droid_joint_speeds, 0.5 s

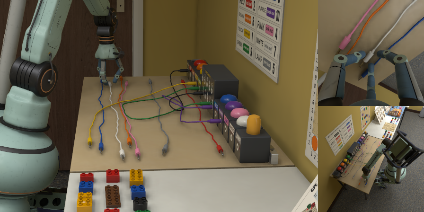R joints -39 3 118 -15 49 -120, 328 231 764, 3 -3 -100, -98 20 -3, 32, tips 0 -24 147, 21 12 147, -21 12 147. Torso joints 26. Base. Camera -372 -1710 1292, 41 86 -29, 90 -43 1

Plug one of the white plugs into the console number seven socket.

[0.01, 0.04, 0.02, -0.01, -0.06, 0.01, 0.77, 0.000, 0.000, 0.000, 0.000, 0.000, 0.000, 0.000, -0.002, -0.002, 0.000, 0.000, 0.000, 0.000]
